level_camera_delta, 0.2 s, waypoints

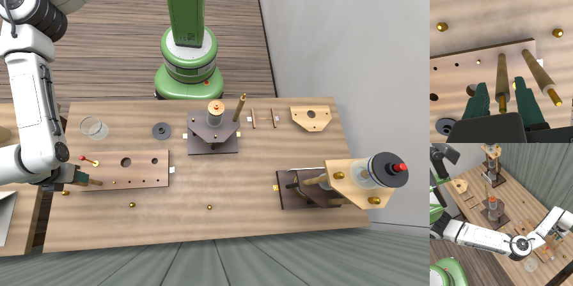R -393 643 81, 1 100 0, -100 1 -7, 36. Base. Camera 1541, 6 95 31, 100 -7 0

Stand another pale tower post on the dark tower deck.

R500510500500500500464 B500500500
